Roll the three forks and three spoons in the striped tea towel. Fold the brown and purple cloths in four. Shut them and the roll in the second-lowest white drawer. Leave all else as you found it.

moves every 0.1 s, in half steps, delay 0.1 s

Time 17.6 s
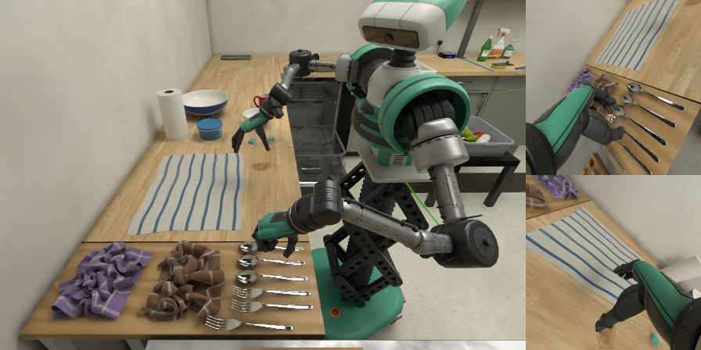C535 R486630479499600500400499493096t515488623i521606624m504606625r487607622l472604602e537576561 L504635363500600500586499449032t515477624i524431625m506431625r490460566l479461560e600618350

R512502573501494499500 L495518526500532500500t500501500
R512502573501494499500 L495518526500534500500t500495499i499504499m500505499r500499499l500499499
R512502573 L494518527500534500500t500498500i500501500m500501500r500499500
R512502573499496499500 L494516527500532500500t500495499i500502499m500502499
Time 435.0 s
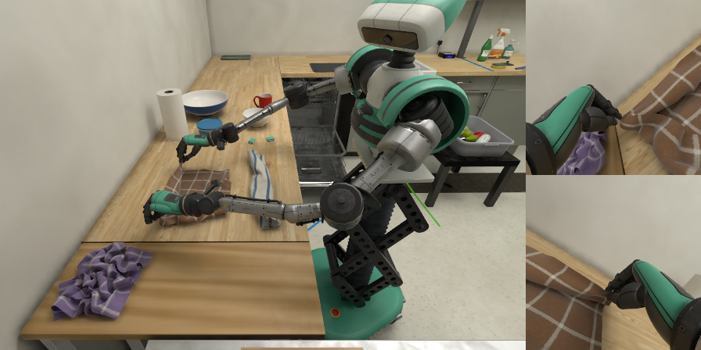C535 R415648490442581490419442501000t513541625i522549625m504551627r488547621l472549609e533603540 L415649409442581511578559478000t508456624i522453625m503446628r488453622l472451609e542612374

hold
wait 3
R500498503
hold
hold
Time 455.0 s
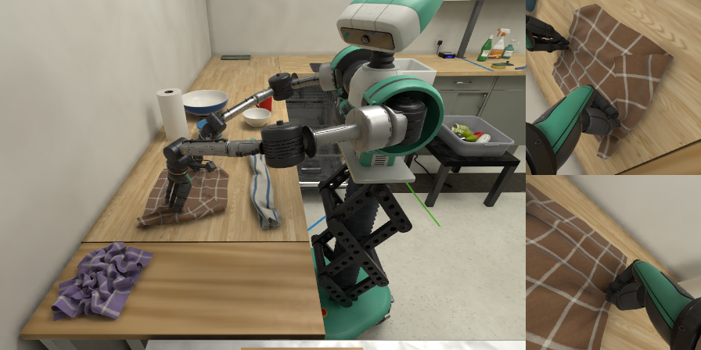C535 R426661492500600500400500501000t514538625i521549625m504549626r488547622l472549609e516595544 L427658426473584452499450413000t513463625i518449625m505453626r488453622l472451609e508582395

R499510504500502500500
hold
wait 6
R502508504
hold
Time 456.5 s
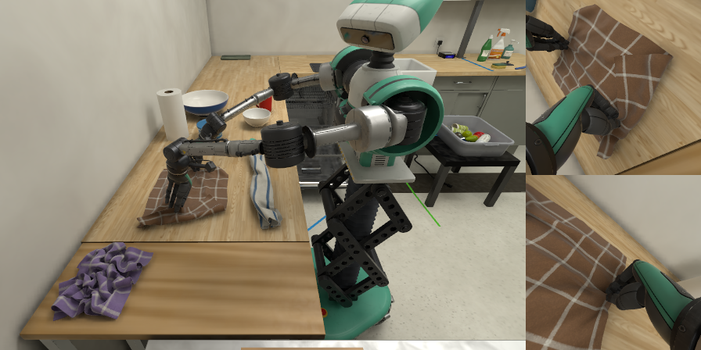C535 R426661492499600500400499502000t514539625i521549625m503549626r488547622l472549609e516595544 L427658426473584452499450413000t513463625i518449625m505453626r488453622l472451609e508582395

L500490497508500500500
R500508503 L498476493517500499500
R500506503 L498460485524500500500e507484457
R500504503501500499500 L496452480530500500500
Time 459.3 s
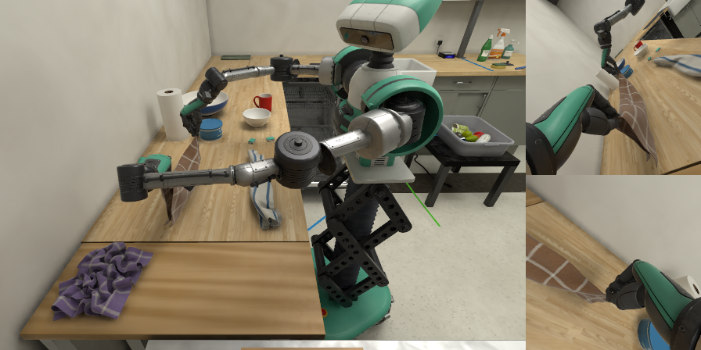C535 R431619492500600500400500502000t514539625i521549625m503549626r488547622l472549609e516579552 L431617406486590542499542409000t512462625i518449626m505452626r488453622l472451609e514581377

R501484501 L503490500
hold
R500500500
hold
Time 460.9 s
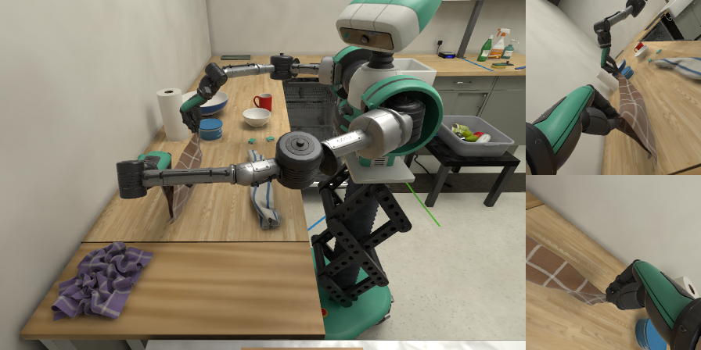C535 R431617492500600500400500502000t514539625i521549625m503549626r488547622l472549609e516578552 L431615406487590542499543410000t512462625i518449626m505452626r488453622l472451609e515581375

hold
hold
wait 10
R494498500500500503500 L494500500500498503500
R487498502500500506500 L489500500499498507500
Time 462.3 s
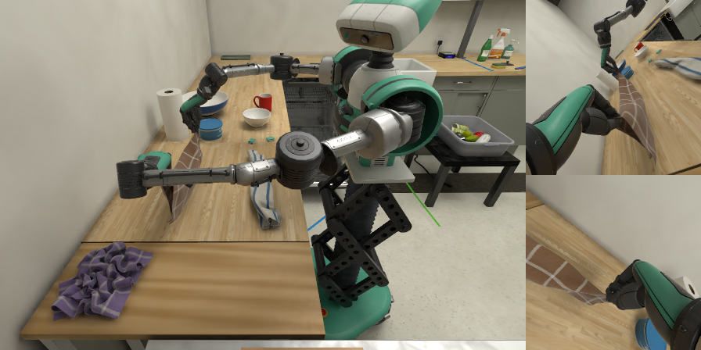C535 R431616492500600500400500502000t514539625i521549625m503549626r488547622l472549609e516578552 L431615406487590542499543410000t512462625i518449626m505452626r488453622l472451609e515581375

R480500501500500508500 L482502499498496511500
R476500502499498513500 L476502500498494514500
R473500503499498516500 L473504500498494514500
R472500504501500517500e500498500 L472504501498492514500
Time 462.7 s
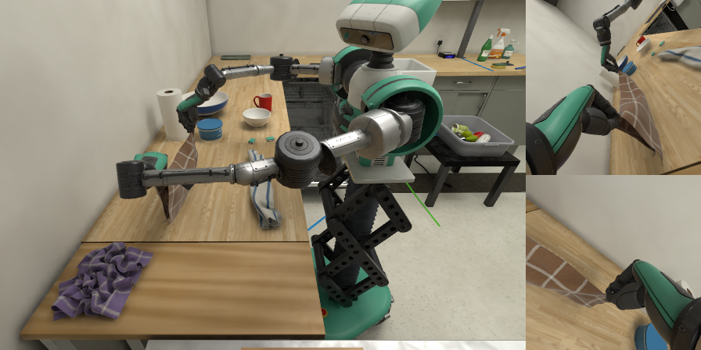C535 R426616493493600500400493501000t514539625i521549625m503549626r488547622l472549609e516578551 L426616406478589541498541409000t512462625i518449625m505452626r488453622l472451609e514581376

R472500501501500514500 L472504501496492516500
R472498501499500516500 L472504498496494516500
R473500503499500516500 L472504498496494516500
R473500505501500514500 L473504500496494516500
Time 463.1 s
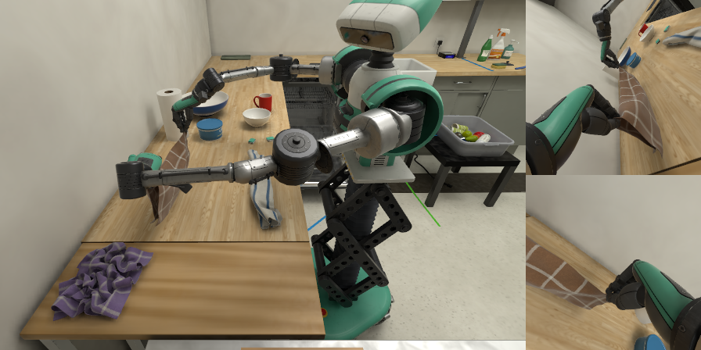C535 R420616493482598500402482501000t514539625i521549625m503549626r488547622l472549609e516578551 L420617406467587538498539408000t512462625i518449625m505452626r488453622l472451609e513581379

R478500504500500511500 L479504499498494511500
R483500501499500510500 L484502499499494510500
hold
L499500499
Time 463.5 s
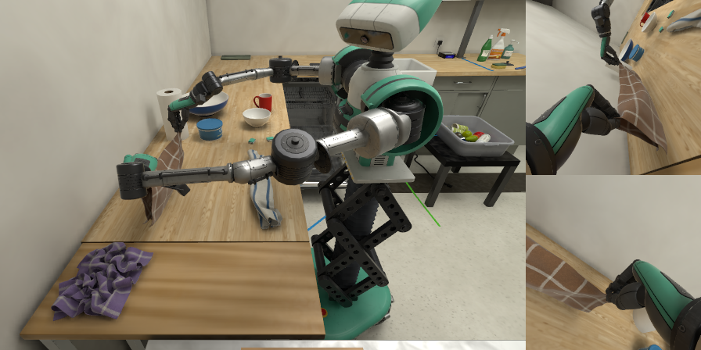C535 R415617494475597500403475501000t514539625i521549625m503549626r488547622l472549609e516580550 L415618406458584535499538407000t512462625i518449625m505452626r488453622l472451609e513582380

L500498500
hold
Ri499488495
hold
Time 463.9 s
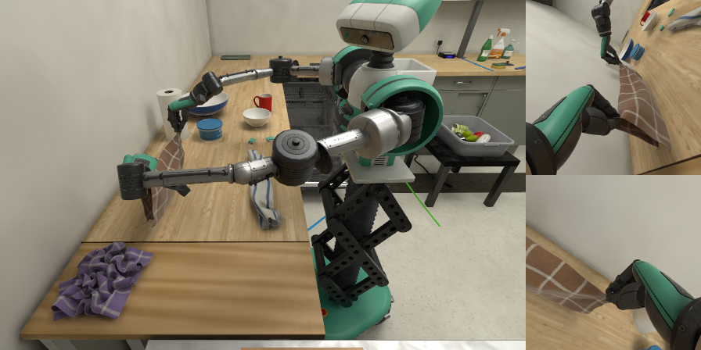C535 R415616494474597500403474501000t514539625i521549625m503549626r488547622l472549609e516580550 L415617406458584535499538407000t512462625i518449625m505452626r488453622l472451609e513582379

hold
hold
Ri498488495
hold
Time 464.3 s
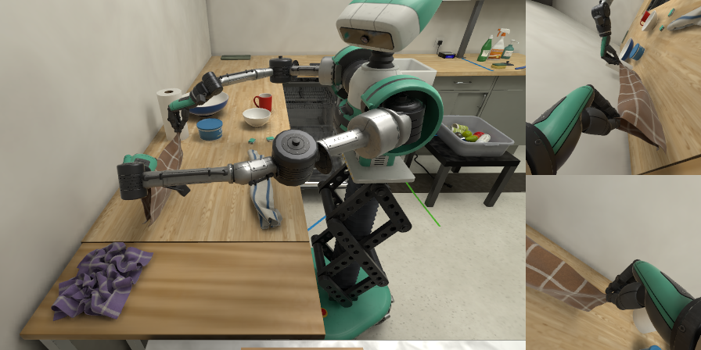C535 R415616494474597500403474501000t514539625i521549625m503549626r488547622l472549609e516580550 L415617406458584535499538407000t512462625i518449625m505452626r488453622l472451609e513582379

hold
hold
Rt504524491
hold
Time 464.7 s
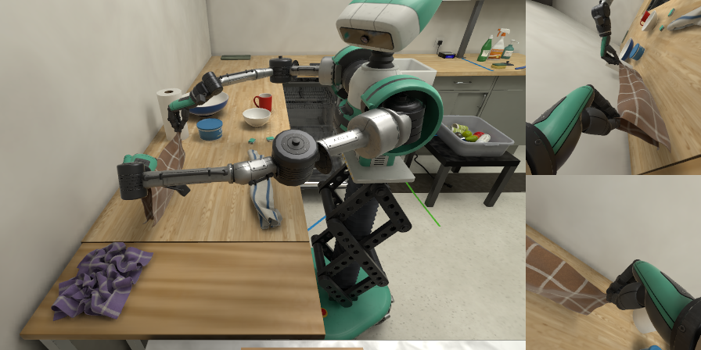C535 R415616494474597500403474501000t513539625i519549625m503549626r488547622l472549609e516580550 L415617406458584535499538407000t512462625i518449625m505452626r488453622l472451609e513582379

hold
hold
hold
hold
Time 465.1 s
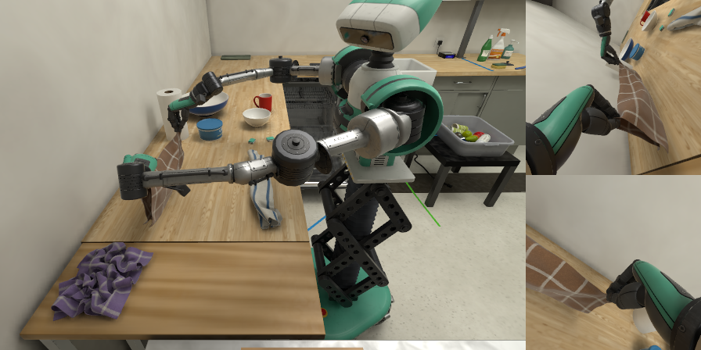C535 R415616494474597500403474501000t513540625i519549625m503549626r488547622l472549609e516580550 L415617406458584535499538407000t512462625i518449625m505452626r488453622l472451609e513582379

hold
hold
hold
hold
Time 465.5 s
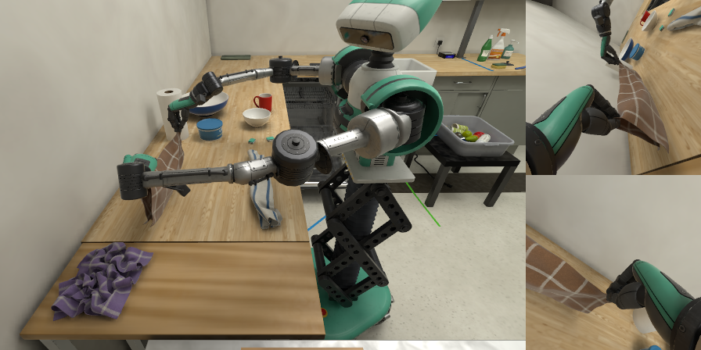C535 R415616494474597500403474501000t513540625i519549625m503549626r488547622l472549609e516580550 L415617406458584535499538407000t512462625i518449625m505452626r488453622l472451609e513582379

hold
R507504501501500501500 L506504500
R513510501500500503500 L511510500499500501500
R521516501500500506500 L521516498
R527520500500500506500 L527518497499500501500
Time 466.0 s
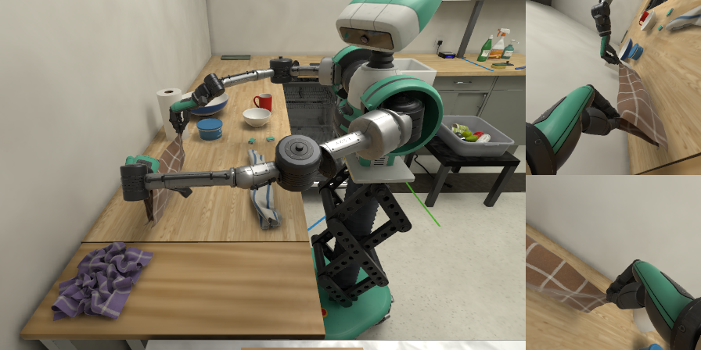C535 R417618494473596500404473501000t513540625i519549625m503549626r488547622l472549609e516581551 L417619406457584534498537407000t512462625i518449625m505452626r488453622l472451609e515583376

R531524502500502506500 L530520497500498503500e536514446
R531522502500502506500 L530520500499498504500
R531522502500500506500 L530522500
R530524500500500506500 L530522500500500503500
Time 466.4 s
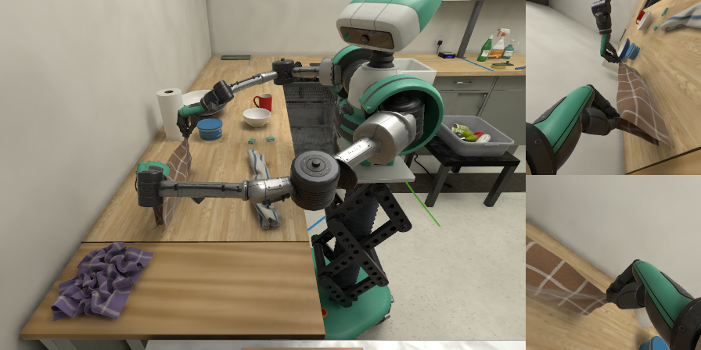C535 R423622494469595501405469502000t513539625i519549625m503549626r488547622l472549609e519583556 L423624405455583533499536407000t512462625i518449625m505452626r488453622l472451609e522586365

R530522500500500506500 L531520499499500504500
R533522500500500506500 L531520499
R533520500500500506500e513506518 L531520499499498504500
R533520500500500506500 L531520502
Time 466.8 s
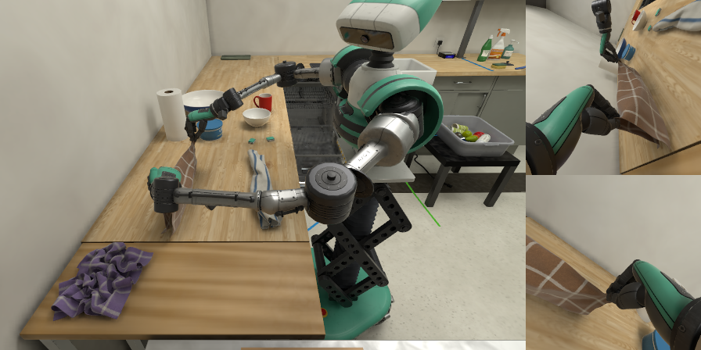C535 R429627494465593501407465502000t513539625i519549625m503549626r488547622l472549609e522587560 L429628405453583532498535406000t512462625i518449625m505452626r488453622l472451609e529589358

R530520500500500506500 L531520502500498503500
R530524500499500504500 L531520502499500504500
R530522500499500504500 L531522499
R530522500500500503500 L530522500497500503500
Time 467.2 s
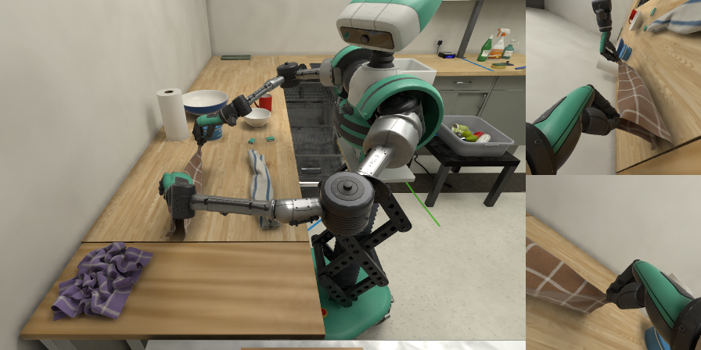C535 R435632494461592501408461502000t513539625i519549625m503549626r488547622l472549609e525589563 L435632405450581531498534406000t512462625i518449625m505452626r488453622l472451609e536591353

R530522500502500504500 L528524499
R530524500 L530524500499498501500
R530524500499500504500 L528524502499498504500
R528524502499500504500 L527524500
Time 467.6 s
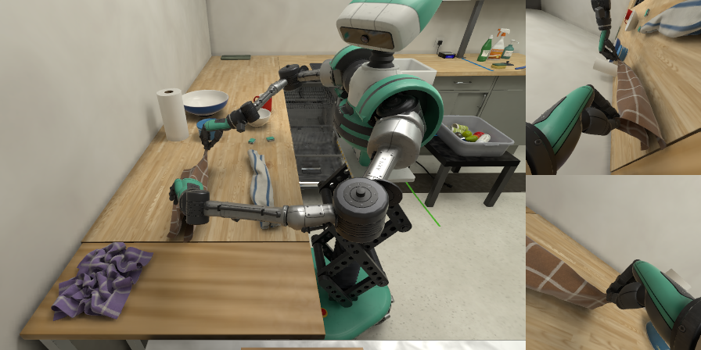C535 R441637494458591501409458502000t513539625i519549625m503549626r488547622l472549609e528592566 L441638405449581529499533406000t512462625i518449625m505452626r488453622l472451609e541592349

R528524499 L527524500497500503500
R528524499502500504500 L528524502
R528524499500500506500e509508508 L530524500497500503500
R528524502 L528524499e519494488
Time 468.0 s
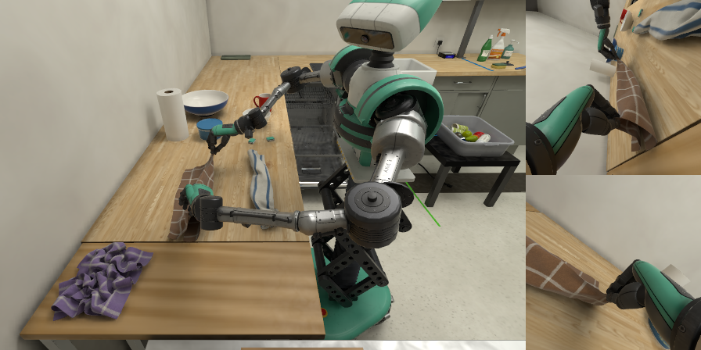C535 R447642494456590501410456501000t513539625i519549625m503549626r488547622l472549609e531595567 L447643405447580527498531405000t512462625i518449625m505452626r488453622l472451609e547592346

R528524502500500503500 L528524499499498501500
R528524499500500503500 L527522500497498503500
R528526499499500504500 L528526502497500503500
R527524500499500504500 L527524500497500503500
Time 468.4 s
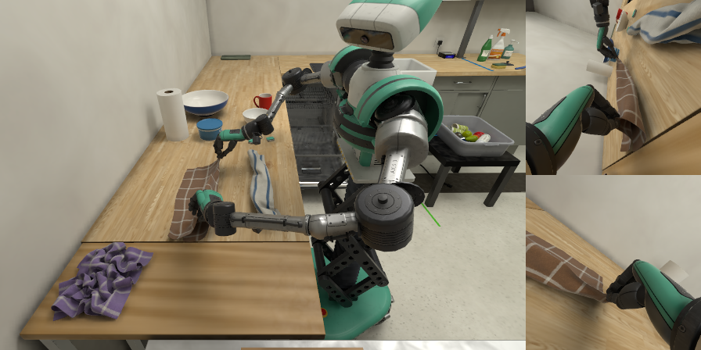C535 R453647494453588501412453502000t513539625i519549625m503549626r488547622l472549609e533597569 L453648405445580526499530405000t512462625i518449625m505452626r488453622l472451609e551592344

R528526502502500504500 L527526500
R528524502502500504500 L528524502499500501500
R530524500t504524490 L527522500497500503500
R528522499499500501500 L528522499
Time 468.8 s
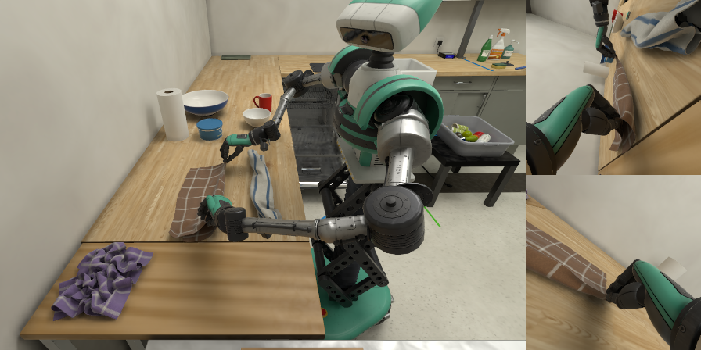C535 R459652494451587501413451501000t513539625i519549625m503549626r488547622l472549609e535600570 L458653405444579524498528404000t512462625i518449625m505452626r488453622l472451609e555592342

R528522499 L531522502497500500500
R528520499 L530522500497500500500
R525516499 L524516500
R518512501 L517512499
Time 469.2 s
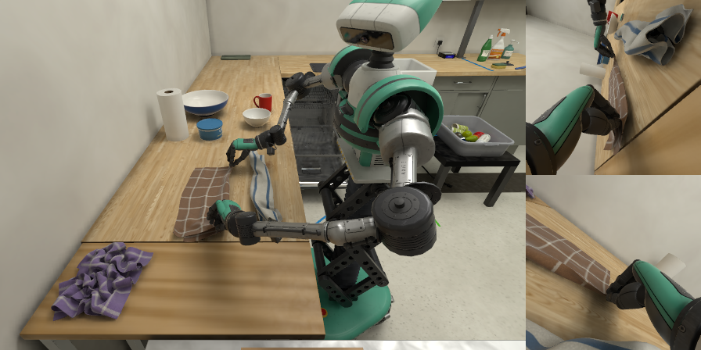C535 R464657494450587501413450501000t513539625i519549625m503549626r488547622l472549609e538603570 L464658405443579523498526404000t512462625i518449625m505452626r488453622l472451609e559591341

R510506501 L508506500
hold
hold
L500498500
hold
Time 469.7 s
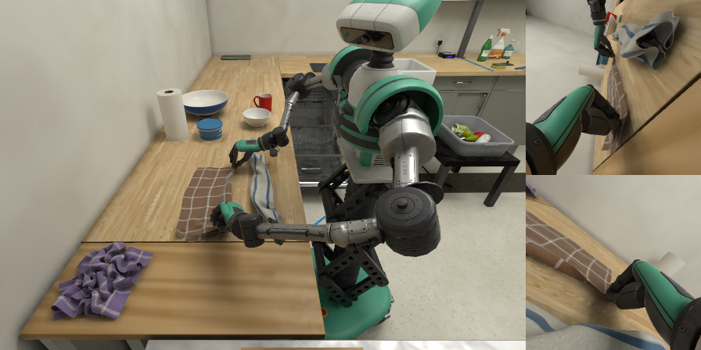C535 R466658494450587501413450501000t513539625i519549625m503549626r488547622l472549609e539604571 L466659405443579523498526404000t512462625i518449625m505452626r488453622l472451609e560591340

hold
R500500500 L499498501501500499500t505478492i502513495m500504497r500498500l500498500
Re496494499 L499498501506500497500t504490496i503503499m499495499r499492500l499493501
L497498503510502495500t502504499i502489501m500490499r500485500l499484501
L496500504514502494500t501509499i500485501m500485500r500484500l500484500
L496500504515502492500t501511500i500483500m500486501l501488499
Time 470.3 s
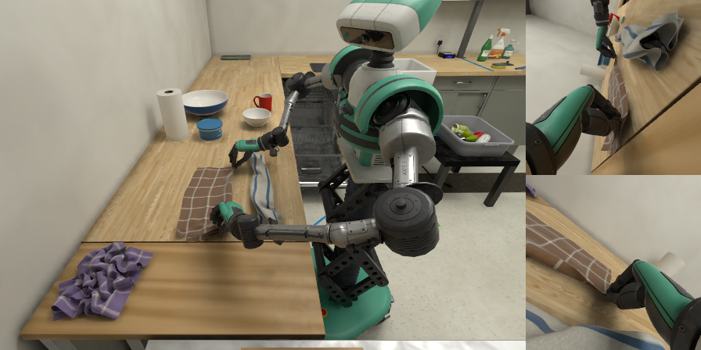C535 R466658494450587501413450501000t513539625i519549625m503549626r488547622l472549609e538603571 L466659405445579526498530405000t514462625i521448626m504448625r487446622l471444610e559592341

L496498504515502492500t500508500i500491499r500494500
L496498502513502495500t500503500i500497499m500497500
L497498503510502495500i500501500e497518506
Lt500499500i500501500
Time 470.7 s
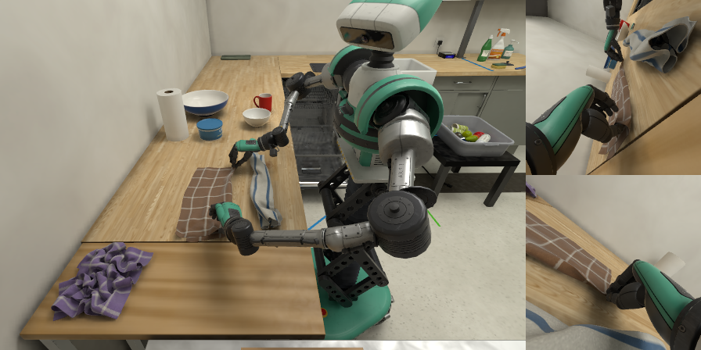C535 R466658494450587501413450501000t513539625i519549625m503549626r488547622l472549609e538603571 L465658407449579535499540408023t515472624i521434625m504434626r487434622l472432609e558595342

L500500500t500499500
hold
hold
L496502502
L490502502
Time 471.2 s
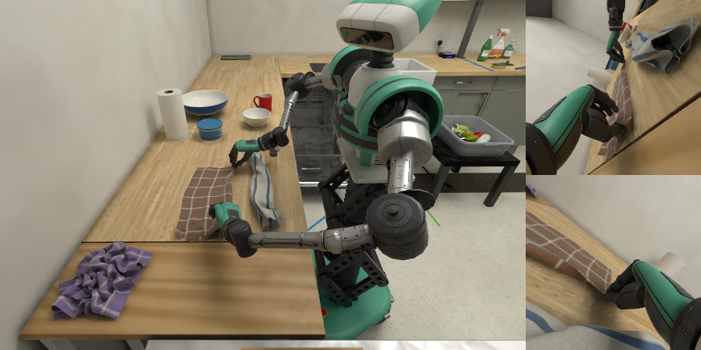C535 R466658494450587501413450501000t513539625i519549625m503549626r488547622l472549609e538603571 L465658407451579537499542409022t515472624i521435625m504435625r487434622l472432609e558596342

L482502502e491518510
L476502502e488524513
L475502504
L475500504
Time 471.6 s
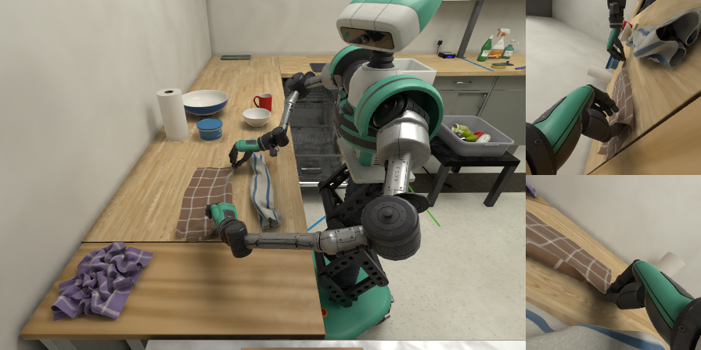C535 R466658494450587501413450501000t513539625i519549625m503549626r488547622l472549609e538603571 L461659407451579537499542409022t515472624i521435625m504435625r487434622l472432609e556599344

L475498504
L476500502e486520515
L479500502e488518513
L485500502
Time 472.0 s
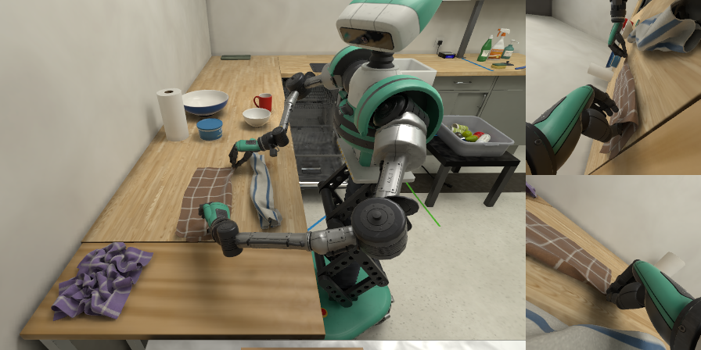C535 R466658494450587501413450501000t513539625i519549625m503549626r488547622l472549609e538603571 L456659408451579537499542409022t515472624i521435625m504435625r487434622l472432609e552603347

hold
hold
hold
hold
L500500497501500501500t500495500i500505500m500505500r500505500l500505500
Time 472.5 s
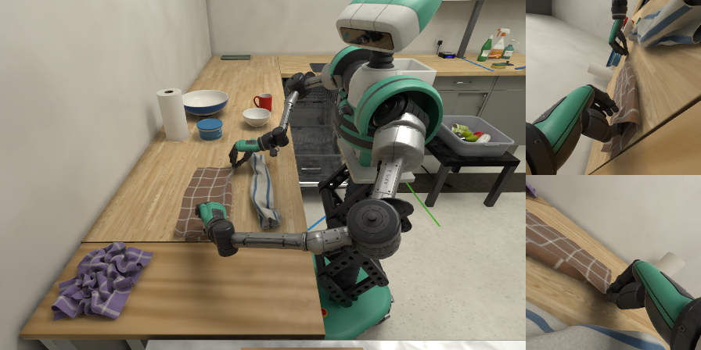C535 R466658494450587501413450501000t513539625i519549625m503549626r488547622l472549609e538603571 L454659408451579537499542409022t515472624i521435625m504435625r487434622l472432609e551604348

hold
L500500494t500495500i500506500m500505500r500506500l501505500
L500500494t500495500i500506500m500505500r500506500l501505500
L500502494t500496500i500506500m500505500r500506500l500505500
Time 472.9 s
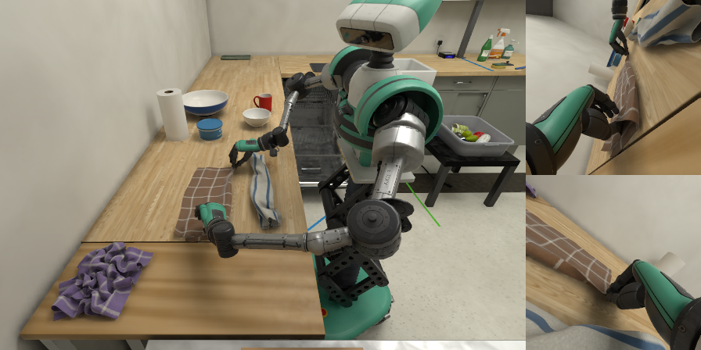C535 R466658494450587501413450501000t513539625i519549625m503549626r488547622l472549609e538603571 L454659408450578537498542409013t515467624i521440626m504440625r487439622l472437609e551604348

Lt500496500i500506500m500505500r500506500l500505500
L501500499t500495500i500506500m500505500r500506500l500505500
Li500506499m500505500r500506500l500505500
Lt500495500i500507498m500505500r500506500l500505500
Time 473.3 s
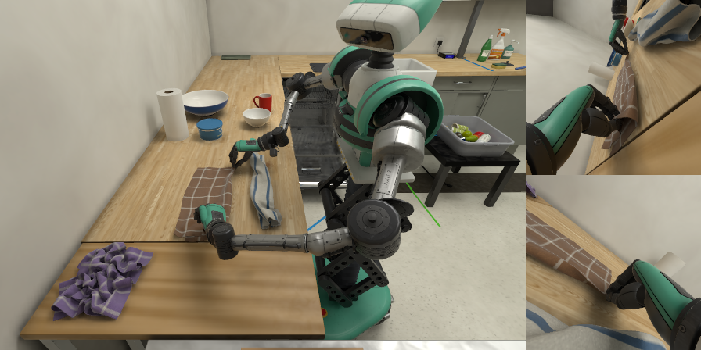C535 R466658494450587501413450501000t513539625i519549625m503549626r488547622l472549609e538603571 L454659407450578537498542409001t515462625i521446626m504446626r487446622l472443609e551604348

Lt500493500m500506500r500505499l500505500
Lt500492499l500505500
Lt500492498m500502499
Lt501484494i499510497m500504497
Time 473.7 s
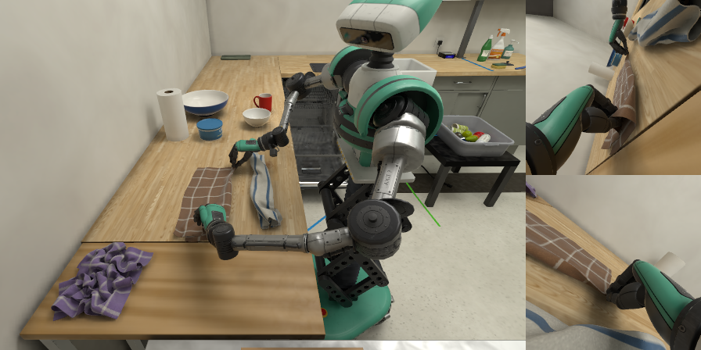C535 R466658494450587501413450501000t513539625i519549625m503549626r488547622l472549609e538603571 L454659407450578537498542409000t515461626i521448626m504451626r487453621l472449609e551604348

Lt502476490i498514495m501506496
Lt503475490
Li498514494
Lt503477490
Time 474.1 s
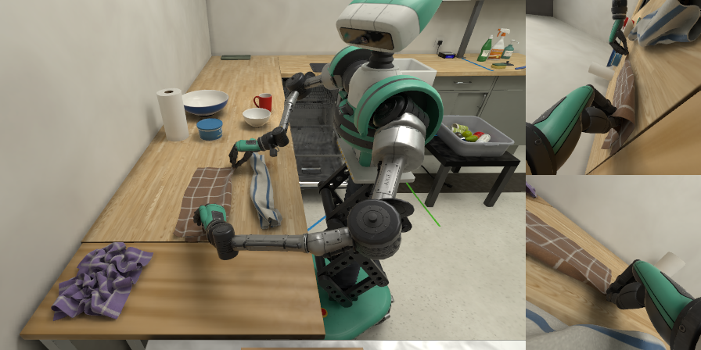C535 R466658494450587501413450501000t513539625i519549625m503549626r488547622l472549609e538603571 L454659407450578537498542409000t514459625i520449626m505451626r487453621l472451609e551604348

hold
hold
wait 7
R500496500 L501494499
R500494500 L503488497
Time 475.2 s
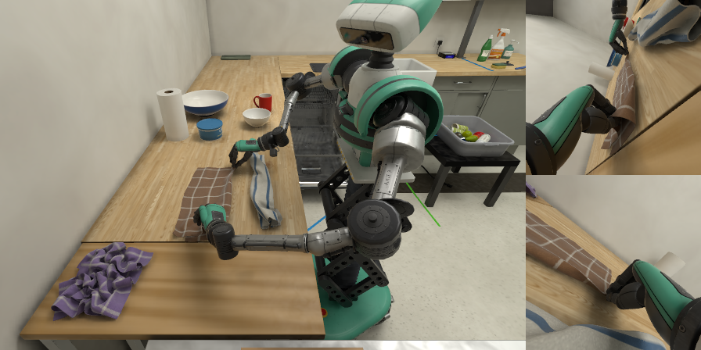C535 R466658494450587501413450501000t513539625i519549625m503549626r488547622l472549609e538603571 L454659407450578537498542409000t514459625i519448626m505451625r487453621l472451609e551604348

R501490501500500497500 L507482495
R503488500 L508480494
R503486500500500497500 L511480494501500499500
R503490500500500494500 L513484495
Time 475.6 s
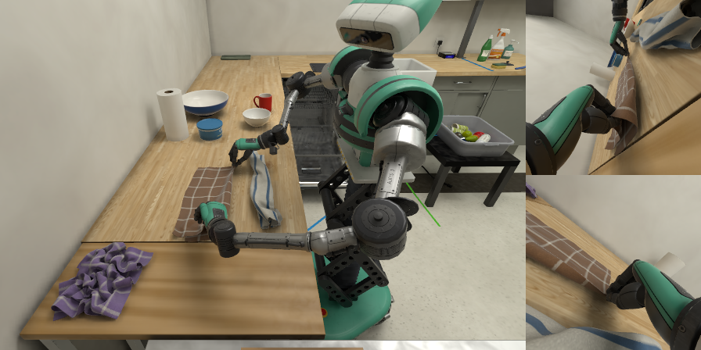C535 R467656494452588501412452501000t513539625i519549625m503549626r488547622l472549609e538602571 L455656406450578537499542409000t514459625i519448626m505451625r487453621l472451609e553602347

R504494501500500494500 L513492495
R506498500500500494500 L514496497
R506498500500500494500 L518498495
R508498500500500494500 L522500496
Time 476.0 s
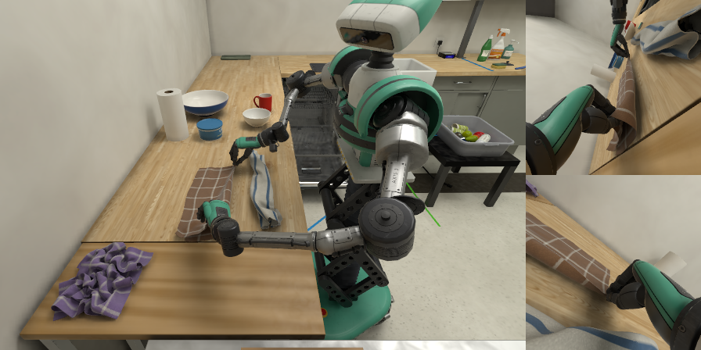C535 R468655494455589501411455502000t513539625i519549625m503549626r488547622l472549609e538601572 L458654405451578538499543410000t514459625i519448626m505451625r487453621l472451609e555601345

R508498500500500494500 L522500496
R507500501501500493500 L521500498
R507500501500500494500 L518500498
R507504501500500494500 L517504499
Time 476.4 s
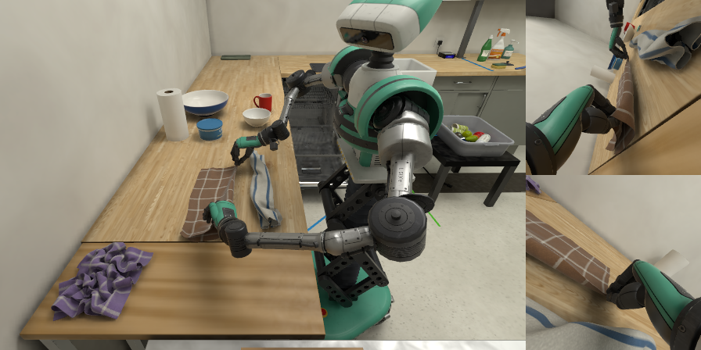C535 R469655494460591501409460501000t513539625i519549625m503549626r488547622l472549609e538601572 L463654404450578538499543410000t514459625i519448626m505451625r487453621l472451609e559599343

R506508500 L514512499
R506512500 L511516500
R504514501 L507516501e507514504
R503512500500500497500 L504512501e507514504
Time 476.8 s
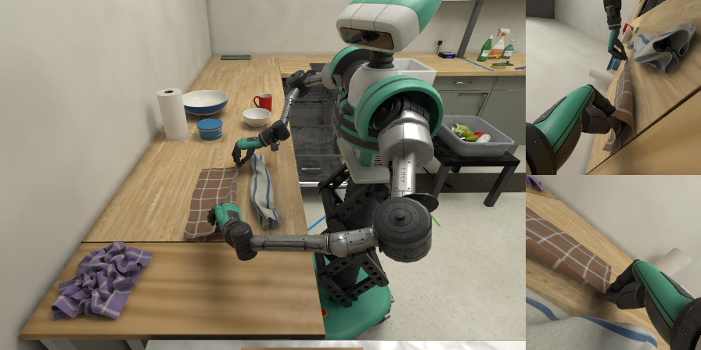C535 R471657494461592501408461501000t513539625i519549625m503549626r488547622l472549609e539601572 L465657404451578538499543410000t514459625i519448626m505451625r487453621l472451609e560598342

L504508501e506510503
R500502500500500500500 L501502499e503502500
hold
hold
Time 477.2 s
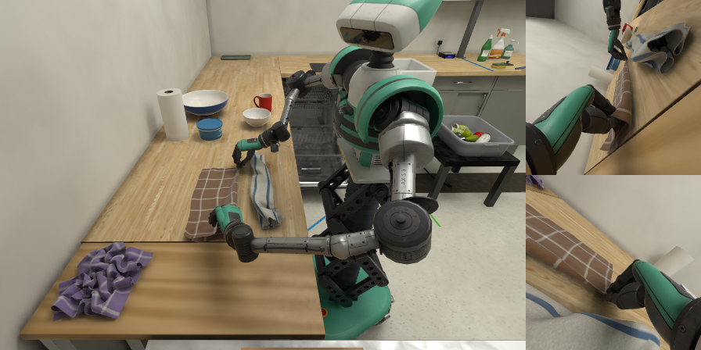C535 R471658494462592501408462501000t513539625i519549625m503549626r488547622l472549609e539601572 L466658404451578538499543410000t514459625i519448626m505451625r487453621l472451609e561600343

L500500500
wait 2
R503498500 L506498497
R506498500500500497500 L511498494
R507498501500500494500 L518498492497500500500e517494494
R508498500501500493500 L521498492e520494494
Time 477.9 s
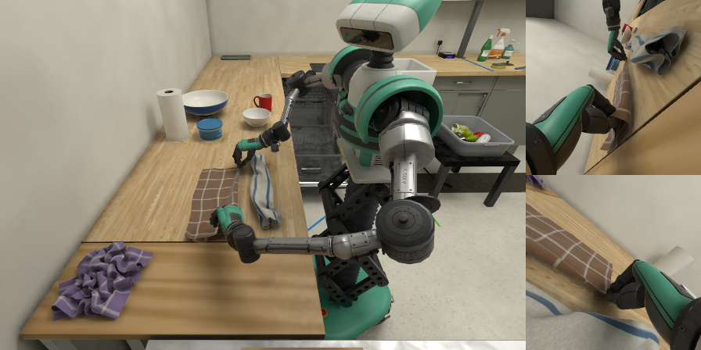C535 R471658494463593500407463501000t513539625i519549625m503549626r488547622l472549609e539601572 L467658403451578538499543410000t514459625i519448626m505451625r487453621l472451609e562600342

R510498501501500493500 L524498495e521492492
R510500501500500492500 L524498498e518490492
R510500501500500492500 L525502499e518490492
R508500500500500492500 L524502500e517490494
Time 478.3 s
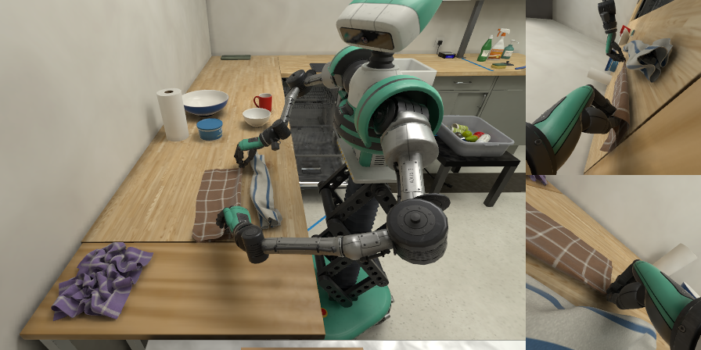C535 R474658494468595500405468501000t513539625i519549625m503549626r488547622l472549609e539600573 L472658402450579537499542409000t514459625i519448626m505451625r487453621l472451609e566598341

R507502501 L521504501e515494495
R504500501501500496500 L517502499e513498498
Le507498498
hold
